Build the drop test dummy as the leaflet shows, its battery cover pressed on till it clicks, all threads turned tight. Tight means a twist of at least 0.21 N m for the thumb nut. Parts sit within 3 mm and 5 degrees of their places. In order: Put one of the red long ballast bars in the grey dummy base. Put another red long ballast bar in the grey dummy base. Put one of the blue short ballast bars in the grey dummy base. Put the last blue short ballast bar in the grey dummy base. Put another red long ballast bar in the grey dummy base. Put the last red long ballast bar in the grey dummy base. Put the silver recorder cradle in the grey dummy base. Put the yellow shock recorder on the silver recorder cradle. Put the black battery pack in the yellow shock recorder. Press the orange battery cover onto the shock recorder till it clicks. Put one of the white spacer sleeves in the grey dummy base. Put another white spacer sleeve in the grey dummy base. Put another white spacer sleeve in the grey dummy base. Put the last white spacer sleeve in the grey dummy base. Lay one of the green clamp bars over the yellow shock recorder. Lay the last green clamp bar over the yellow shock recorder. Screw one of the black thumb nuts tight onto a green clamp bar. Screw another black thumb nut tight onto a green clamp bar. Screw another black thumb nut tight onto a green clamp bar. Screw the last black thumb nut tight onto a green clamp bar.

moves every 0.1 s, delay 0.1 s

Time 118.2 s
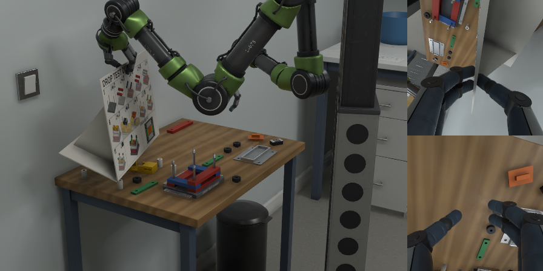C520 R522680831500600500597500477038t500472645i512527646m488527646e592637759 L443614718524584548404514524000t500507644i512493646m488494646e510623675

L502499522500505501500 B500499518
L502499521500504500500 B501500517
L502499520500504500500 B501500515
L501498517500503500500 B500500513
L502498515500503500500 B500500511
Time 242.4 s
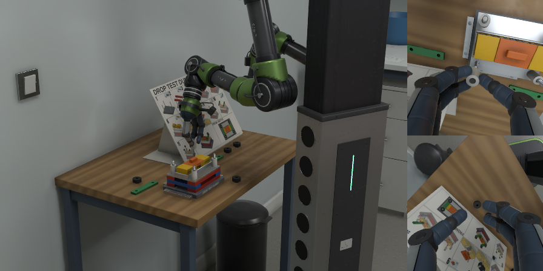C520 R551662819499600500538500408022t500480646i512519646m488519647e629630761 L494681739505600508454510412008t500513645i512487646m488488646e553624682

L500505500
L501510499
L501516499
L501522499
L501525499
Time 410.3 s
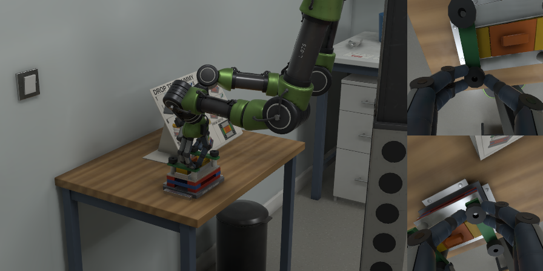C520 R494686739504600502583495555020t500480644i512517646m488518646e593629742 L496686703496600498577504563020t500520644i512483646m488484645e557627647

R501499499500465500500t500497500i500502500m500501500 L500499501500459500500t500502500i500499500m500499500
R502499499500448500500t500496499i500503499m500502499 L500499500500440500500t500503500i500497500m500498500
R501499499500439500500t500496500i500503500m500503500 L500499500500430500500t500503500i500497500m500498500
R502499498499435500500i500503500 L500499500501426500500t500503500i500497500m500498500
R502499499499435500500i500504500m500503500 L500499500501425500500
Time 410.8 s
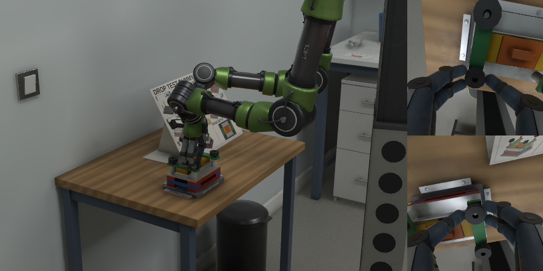C520 R494686739502600504552495585027t500476644i512520646m488521646e589628743 L495686703499600496538504592027t500524645i512479646m488480646e563628644

R502499499499437499500t500502501i500497501m500497501 L500499500501426501500t500497501i500504501m500503501
R502499499499444499500t500508501 L500499501501435501500
R502499499499455499500t500506500 L500499501501447502500i500505500
R501499499499471499500t500501500i500496500m500495500 L500499501501467502500t500497499i500502499m500501499
Rt500509496i500491496m500492497 Lt500487495i500509496m500510496
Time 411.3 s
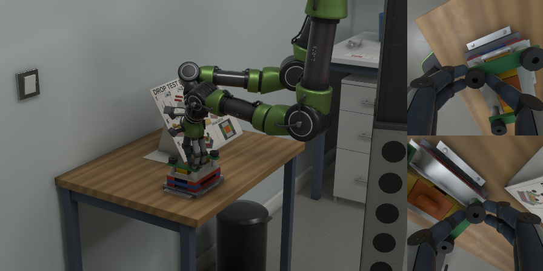C520 R495686739499600504471496596024t500479646i512520647m488519647e576625745 L495686703503600497444505583024t500523646i512482647m488481647e572630638

Rt500520491i500482492m500484493 Lt500478490i500517493m500519492
Rt500525488i500478490m500481491 Lt500476488i500520491m500523490
Rt500523489m500482492 L501498500t500475488i500521491m500525490
Rt500524488i500479491m500481492 Lt500475488i500522490m500525489
R501498500501509500500t500525488i500478491m500480492 L502498500500508500500m500525489
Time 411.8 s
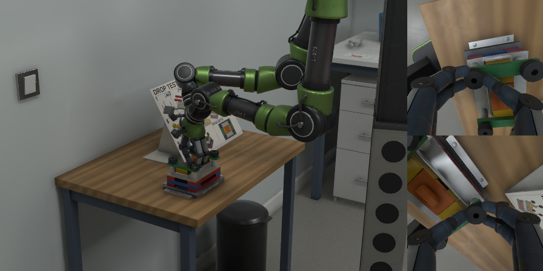C520 R495687739499600503459497591018t500482644i512517646m488516646e574624745 L495687704502600497433503574019t500518644i512484646m488482646e573630638

R501498500501524500500m500480491 L502498500500523500500
R500498500500538501500i500477490 L502498500500538500500i500521491
R500498500500546501500i500478490 L502498500501546500500
R500498500500549501500 L503498500501549500500
R500498500500550501500 L503498500501550500500
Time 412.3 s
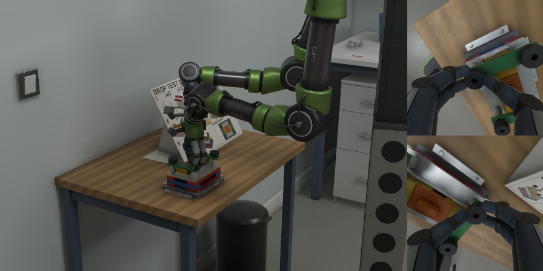C520 R494687739500600504492496600018t500482644i512517646m488516646e579626745 L495687704501600496461504592018t500519644i512485646m488483646e572630639

R500498500500551501500 L503498500501550500500t500475488i500520491m500523490
R500498500500550501500 L503498500501550500500
R500498500500550501500 L503498500500550500500
R500498501500550501500 L503498499500550500500t500476489
R500498500500542501500 L503498499500542499500
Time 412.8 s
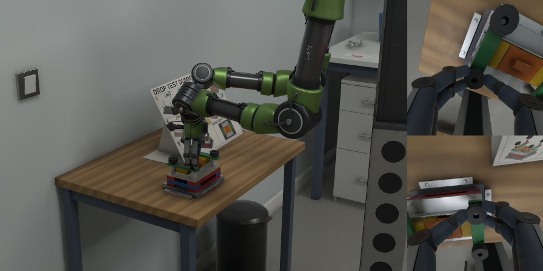C520 R494687739503600503559495581018t500482644i512517646m488517646e589628743 L495687704498600497531504595018t500519644i512485646m488483646e564629643

R500498500500526501500 L503498499500526499500
R500498500500512501500 L503498499500512499500
hold
hold
Ri500477490m500478490
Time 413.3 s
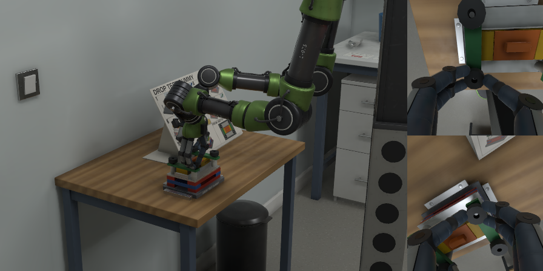C520 R494687739504600502584496554019t500482644i512517646m488517646e594629742 L495687704498600498564503577018t500519644i512485646m488483646e559628646

R501498500500502501500 L503498499500501500500t500477489i500520491
R501498500500511501500 L503498499500509500500
R501498501500520500500 L503498499500519500500
R500498501500527500500 L503498499499526500500
R500498501500528500500 L503498499499528500500
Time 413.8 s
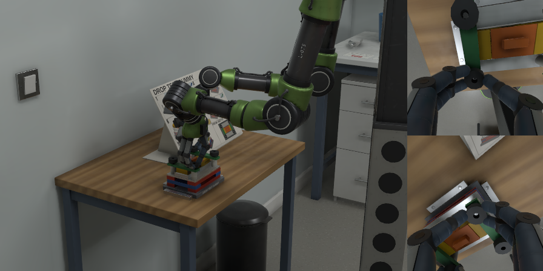C520 R494687739504600502590496543019t500482644i512517646m488517646e595629742 L495687704497600498573503568018t500519644i512485646m488483646e558627646

R500498501500521501500 L503498499499520500500
hold
L503498499500504500500
R501498500501503500500
hold
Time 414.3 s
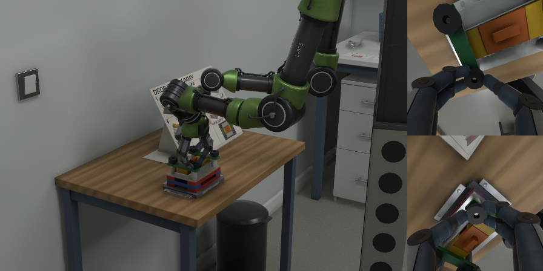C520 R494687739503600501597497523019t500482644i512518646m488517646e596629742 L495687704496600499586504551018t500519644i512485646m488483646e555626649

hold
hold
R501498501500488500500t500513495i500487496m500488496 L503498499499487499500t500488496i500510496m500512496
R501498500500472500500t500499500i500499500m500499500 L503498500499471499500t500501500i500501500m500501500
R502498500500453499500t500499500i500501500m500501500 L502498500500452500500t500502500i500499500m500499500
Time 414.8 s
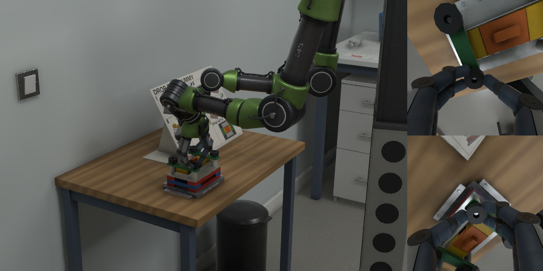C520 R494687739504600501596496528020t500481644i512518646m488517646e596629742 L495686704497600498583503556019t500519644i512484646m488482646e556626648

R502498500500438500500t500498500i500503500m500503500 L502498500500437500500t500503500i500498500m500498500
R501499499499429500500t500497500i500503500m500504500 L502499499500428500500t500503500i500496500m500498499
R502499498499425500500i500504500m500503500 L502500498500424499500t500503500m500497500
R502499498499424499500t500498500 L501499499501424500500i500497500m500497500
R502499499499426499500t500497501i500495500m500496500 L500499500501425501500t500498501i500504500m500504500
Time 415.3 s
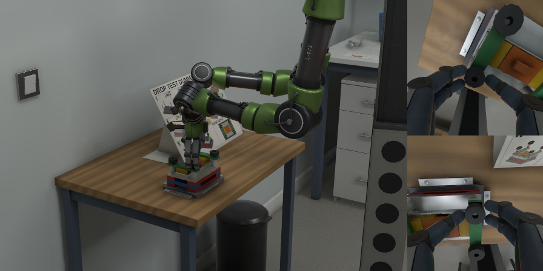C520 R494686739501600505538495592028t500477644i512522647m488522646e588628743 L495686703500600495508505600028t500524644i512480646m488478647e566629642

R501499499498435499500i500495500 L499499501501434501500t500498501
R502499499498447499500i500495500 L498499501501446502500t500502501m500505500
R502499499499466499500t500502500i500498499 L499499500501466502500t500498500i500501500m500501500
R502499498500485499500t500513496i500491496m500492497 L500499501501485502500t500487495i500509496m500509496
R501499499500509499500t500523491i500483493m500484493 L501499501501509501500t500475489i500518492m500518492
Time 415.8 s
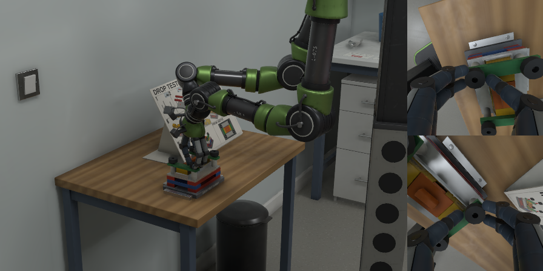C520 R495686739498600504462496592026t500475645i512519647m488518646e575625745 L495686703503600497435504576024t500523645i512483647m488481647e573630638

R501499499500528499500t500528487i500477490m500478490 L502499501500528501500t500472486i500522490m500523490
R500498499500540500500t500525488i500477490 L502498501500540500500t500475487i500522490
R500498499500545500500t500525488i500477490m500477490 L502498500500545500500t500474488i500523490m500522491
R500498500500547501500 L502498500501547500500
R501498500499545501500 L502498500501545500500
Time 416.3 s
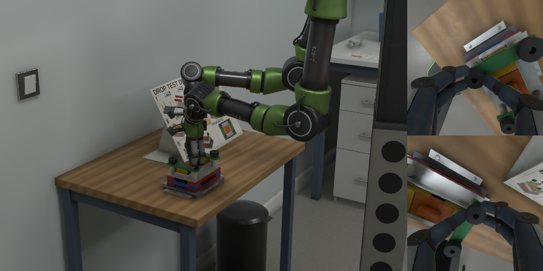C520 R494686739500600504502496600018t500481643i512514645m488517646e579626744 L495687704501600496471504596018t500519643i512484645m488484645e571630639

R503498499499533501500i500482492m500474489 L502497500501533500500
L502497500
Ri500486493m500472487
R504499498500503500500 L502498500
hold
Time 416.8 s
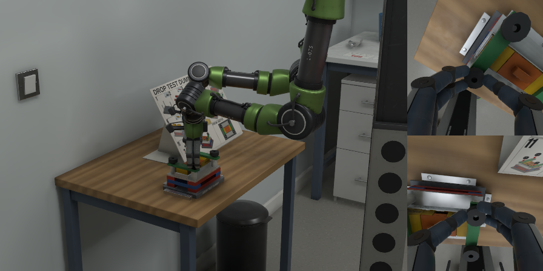C520 R493686740501600503536496593017t500481643i512511645m488519647e586628744 L495686704500600496505504600018t500519643i512484646m488484646e568629641

hold
L502498500501511501500
L502498500501521501500
L503498500500528500500
L503498500500529500500
L502498500500522500500
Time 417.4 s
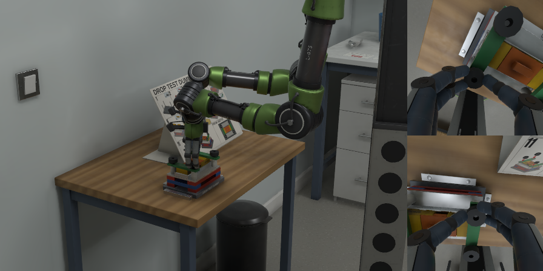C520 R493686740501600504536496593017t500481643i512511645m488519647e586628744 L495687704499600497522503598018t500518643i512484646m488484646e566629642

Rt500524489m500471486 L502498500
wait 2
Lt500476489m500521491
hold
Rt500513495i500493497m500484494 Lt500487495i500513495m500511496
Rt500499500i500499500m500499500 Lt500499500i500501500m500501500
Rt500498500i500501500m500501500 Lt500501500i500499500m500499500
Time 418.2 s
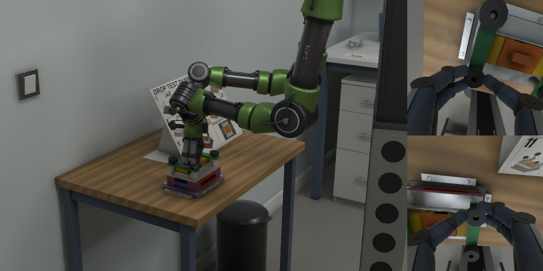C520 R493686739501600503536496593018t500481643i512512645m488520647e586628744 L495686704499600497539504592019t500519644i512482646m488483646e563629643

Rt500497500i500502500m500502500 Lt500503500i500498500m500498500
Rt500497500i500504499m500503499 Lt500503500i500498500m500497500
Rt500497500 Lt500506500i500494499m500493499
Rt500499500i500503499m500503500 Lt500505501i500494500m500493500
Rt500502500 Lt500503501i500495500m500493500
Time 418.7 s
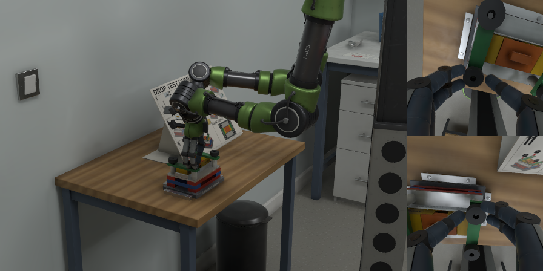C520 R494686739501600503537497593027t500476643i512516645m488524646e586628744 L496686704498600497540503592030t500524644i512477646m488477646e563628643

Li500498500m500497500
R502499499 Lt500501501
L501499499m500501501
R502498499 L501498499
R502495500 L501495499m500501500
R502492500i500499500 L501492499
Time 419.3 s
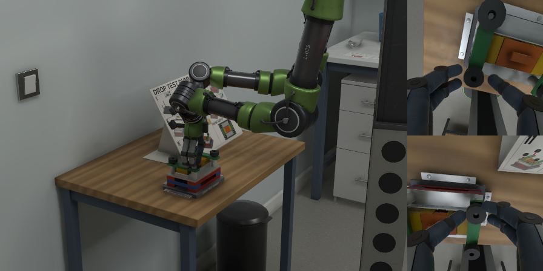C520 R494686739501600503537496593026t500478643i512518645m488525647e586628744 L495686704498600497540503592037t500527646i512474646m488474647e563628643

R501488500 L502489499
R501486499 L501487500
R501487499t500499501i500503501m500501500 L501488500
Rt500497501i500507501
Rt500496502
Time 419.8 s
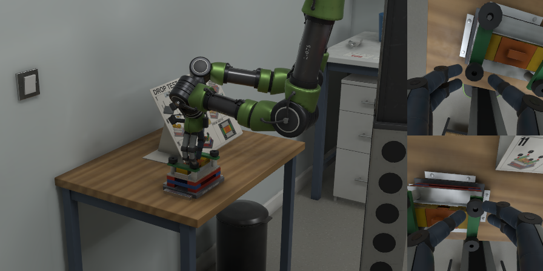C520 R494682739501600503537496593027t500478644i512519645m488525647e586628744 L496682704498600497540503592036t500527646i512474646m488474646e563628643

Rt500496501i500506501
hold
hold
R499482501500499500500t500495501i500505501m500504500 L499481493500505500500t500504500i500496500m500495500
R498465502500498500500t500492500i500508500m500507500 L497464486500511500500t500507500i500493500m500493500
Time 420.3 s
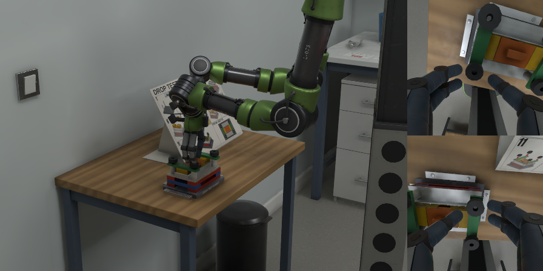C520 R494681739501600503537496593035t500473645i512526646m488526647e586628744 L496681704499600497540503592037t500527646i512474646m488474646e563628643

R496450503500497500500t500493500 L495449480500515500500i500494500
R497450503500497500500i500504500 L495449478500516500500
R498463502 L496463483500512500500
L499480490
R501493500501499499500
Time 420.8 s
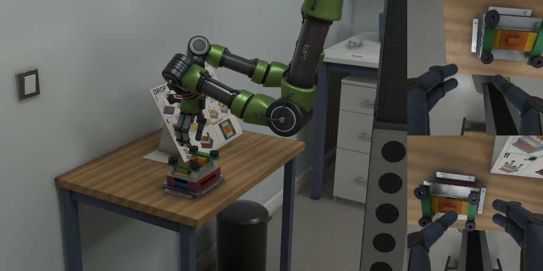C520 R493664740501600503534497594050t500466645i512533647m488533647e582627744 L493664697498600498556503583050t500534646i512467646m488468646e560628644

hold
hold
R501500500500500500500 L501499500
hold
hold
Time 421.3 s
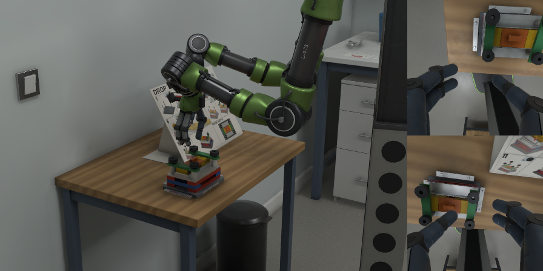C520 R493664740502600504533496594050t500466645i512533647m488533647e582627744 L494663696498600498557503582050t500534646i512467646m488468646e559628644

hold
hold
hold
hold
hold
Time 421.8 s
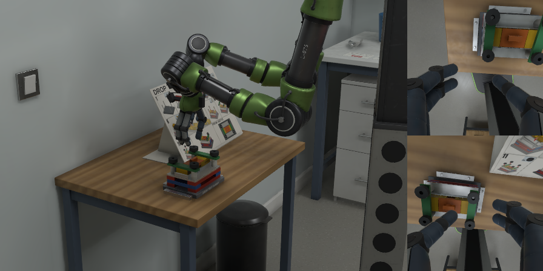C520 R493664740502600504533496594050t500466645i512533647m488533647e582627744 L494663696498600498557503582050t500534646i512467646m488468646e559628644

done
